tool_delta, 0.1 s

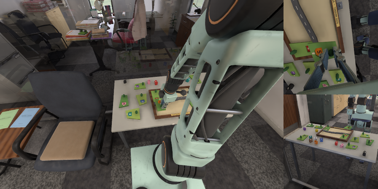R 148 571 379, -1 99 12, 16 12 -98, 18. Base. Camera 1412, 0 77 64, 100 0 0

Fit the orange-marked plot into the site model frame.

R506508520500501503492
